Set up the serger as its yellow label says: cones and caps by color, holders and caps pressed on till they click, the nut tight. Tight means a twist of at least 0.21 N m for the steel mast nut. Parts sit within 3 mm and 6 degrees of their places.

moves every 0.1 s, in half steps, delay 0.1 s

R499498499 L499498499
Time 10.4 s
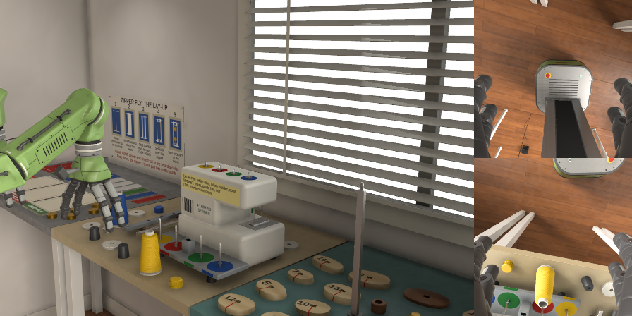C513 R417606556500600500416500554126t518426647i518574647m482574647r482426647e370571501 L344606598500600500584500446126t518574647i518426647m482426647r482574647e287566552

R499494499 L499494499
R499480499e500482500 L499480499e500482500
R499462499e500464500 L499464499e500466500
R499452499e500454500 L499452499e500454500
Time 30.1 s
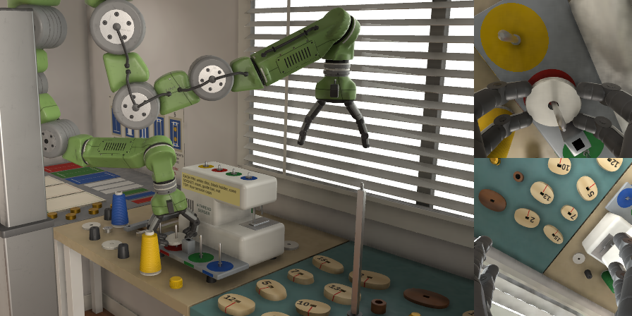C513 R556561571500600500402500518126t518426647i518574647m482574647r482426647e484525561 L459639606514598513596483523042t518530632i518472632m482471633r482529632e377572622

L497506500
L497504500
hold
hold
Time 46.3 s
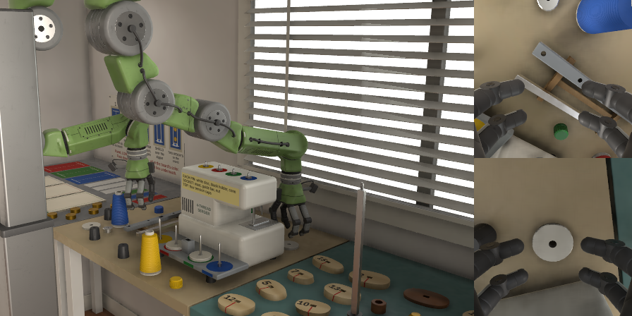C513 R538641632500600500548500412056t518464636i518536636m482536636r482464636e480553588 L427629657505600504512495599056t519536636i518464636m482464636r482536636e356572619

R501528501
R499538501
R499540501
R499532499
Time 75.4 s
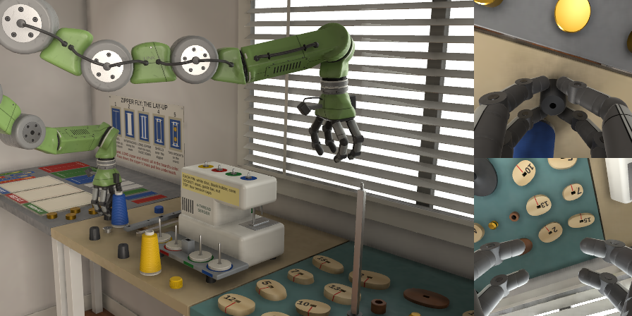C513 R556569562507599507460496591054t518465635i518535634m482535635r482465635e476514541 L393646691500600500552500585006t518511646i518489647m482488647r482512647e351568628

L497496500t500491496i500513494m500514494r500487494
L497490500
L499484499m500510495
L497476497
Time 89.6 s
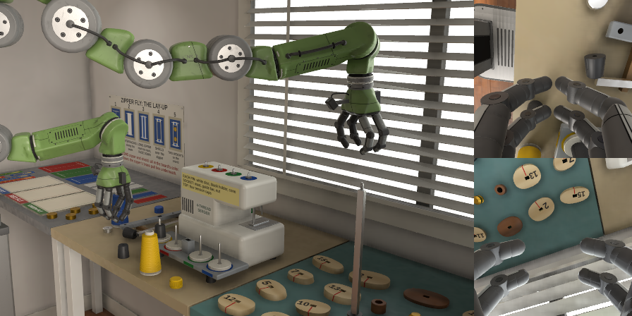C513 R574569578508599508460496591054t518465635i518535634m482535635r482465635e495514559 L413629629500600500563500577003t519509646i518491646m482491646r482509646e339573611

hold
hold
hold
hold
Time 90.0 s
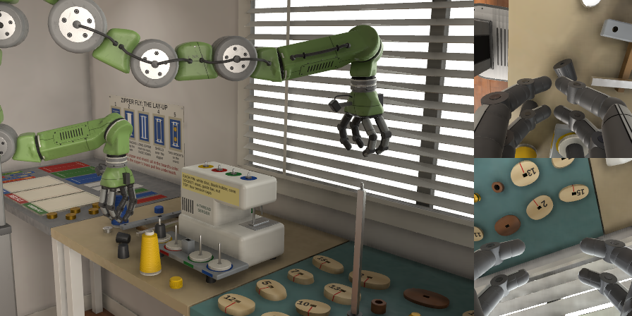C513 R576570580507599507460496591054t518465635i518535634m482535635r482465635e495514559 L415630631500600500563500578003t519510646i518490647m482491646r482509646e339573611

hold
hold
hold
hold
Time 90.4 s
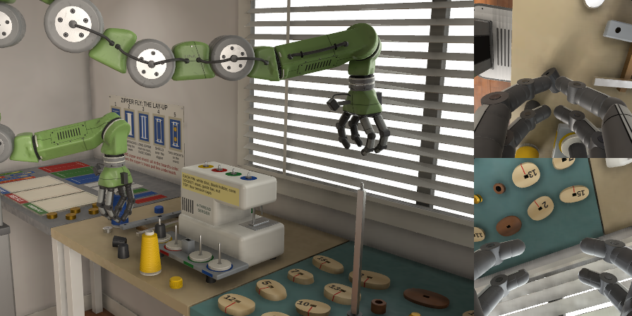C513 R575569579508599507460496591054t518465635i518535634m482535635r482465635e495514559 L414629630500600500563500577003t519510646i518490647m482491646r482509646e339573611

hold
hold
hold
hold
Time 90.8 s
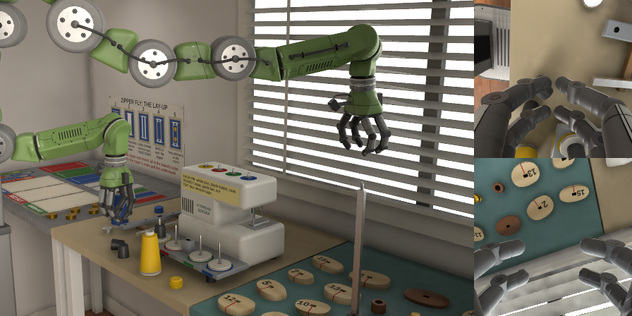C513 R576569580507599507460496591054t518465635i518535634m482535635r482465635e495514559 L414630631500600500563500578003t519510646i518490647m482491646r482509646e339573611

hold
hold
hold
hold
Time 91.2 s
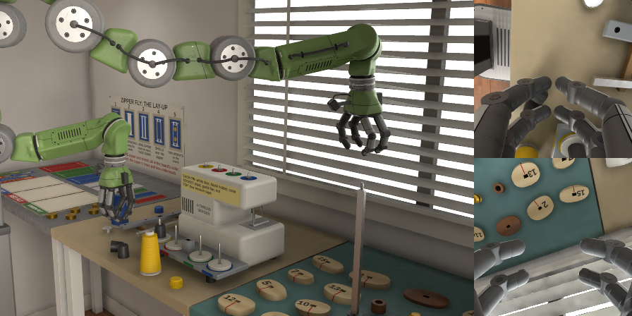C513 R576569580507599507460496591054t518465635i518535634m482535635r482465635e495514559 L414630630500600500563500577003t519510646i518490647m482491646r482509646e339573611

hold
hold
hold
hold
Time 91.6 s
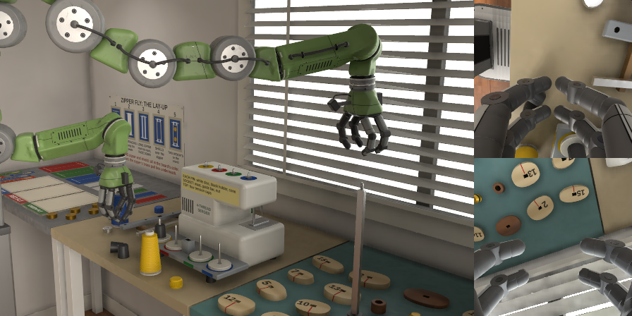C513 R576569580508599507460496591054t518465635i518535634m482535635r482465635e495514559 L414630630500600500563500578003t519510646i518490647m482491646r482509646e339573611

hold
L500500494500490500500t500505500i500495500m500495500r500505500
L501500487500476500500t500507500i500493500m500492500r500508500
L504498479500462500500i500493500m500493500
L508498472500450500500
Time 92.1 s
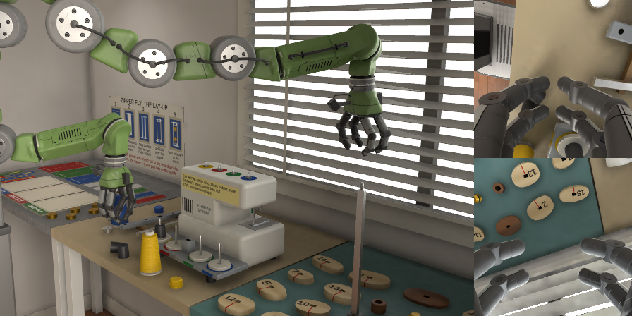C513 R576569580507599507460496591054t518465635i518535634m482535635r482465635e495514559 L415630629500600500553500585012t519515646i518486647m482486646r482514646e340574612

L511500466500438500500
L513500460499428499500
L513502457499424499500
L512502459500424500500
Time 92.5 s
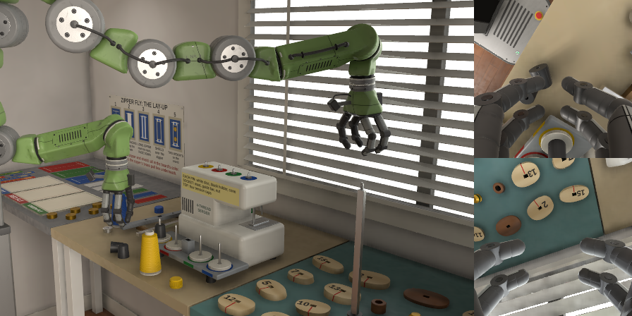C513 R576569580507599507460496591054t518465635i518535634m482535635r482465635e495514559 L418630621500600500507500600017t519516646i518483647m482483646r482517646e341576613

L509506464500430500500
L509510470499438499500
L505514477499450499500
L501516484499462499500
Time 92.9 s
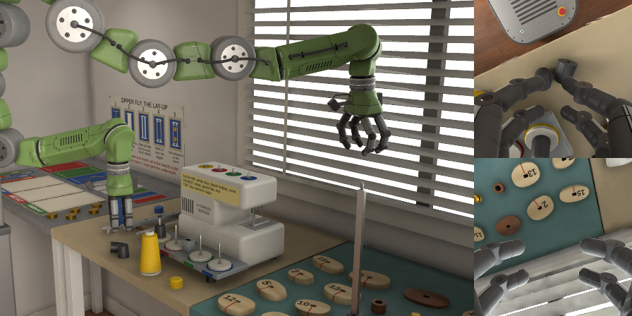C513 R576569580507599507460496591054t518465635i518535634m482535635r482465635e495514559 L421632613500600500459500591017t519516646i518483647m482483646r482517646e344577614

L501514490499474499500
L500510494500484500500
L499506499500492500500
hold
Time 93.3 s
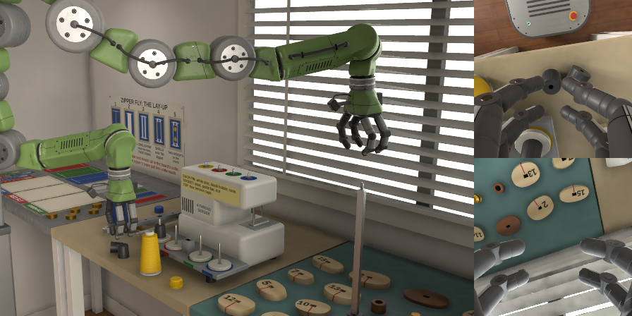C513 R576569580508599507460496591054t518465635i518535634m482535635r482465635e495514559 L421634611500600500444500583017t519516646i518483647m482483646r482517646e344578614

hold
hold
L499512499
L499526499
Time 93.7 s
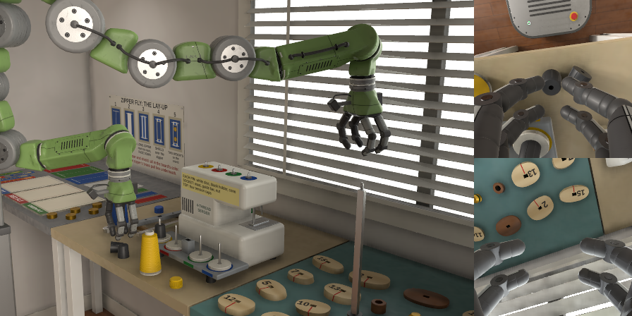C513 R576569580507599507460496591054t518465635i518535634m482535635r482465635e495514559 L421636611500600500443500582017t519516646i518483647m482483646r482517646e344578614

L500536500
L499540499499502499500
L497532500
L497518500
